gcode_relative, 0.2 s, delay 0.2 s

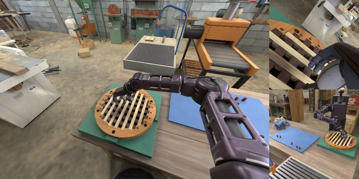R 482 93 89, -3 5 -100, 31 95 4, 31, tips 13 15 105, 20 59 105, 5 59 105, -9 35 51, -19 34 46. Base. Camera 133 0 536, 71 1 -70, 2 -100 0

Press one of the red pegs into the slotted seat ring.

G91 G1 X0.4 Y0.3 Z0.0 A0.0 B0.0 C0.0 S26.6
M100 (ring) 0.1 0.4 3.2
